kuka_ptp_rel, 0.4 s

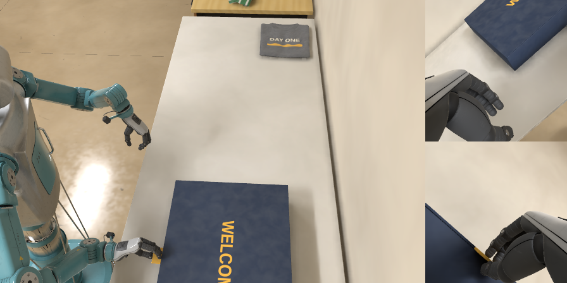R joints 11 59 -56 108 -65 -71 121, 466 -374 98, 78 -26 -56, 54 -17 83, 8, tips 15 32 125, 22 54 125, 4 55 125. L joints 51 18 -42 109 41 -104 36, 454 70 187, -27 0 -96, -90 36 26, 28, tips 15 -25 124, 21 -68 125, 4 -69 125. Torso joints 347. Base. Camera 508 -1208 1434, 14 69 -71, 97 -22 -3

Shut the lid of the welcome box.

R: PTP_REL {A1 0.02, A2 0.00, A3 -0.01, A4 0.04, A5 0.03, A6 -0.02, A7 -0.06}
R: GRIP(14.2)
R: SET_thumb({thumb_x 0.1, thumb_y -3.1, thumb_z 0.3})
R: SET_index({index_x 0.0, index_y 5.2, index_z 0.0})
R: SET_middle({middle_x 0.0, middle_y 4.3, middle_z 0.0})
L: GRIP(28.6)
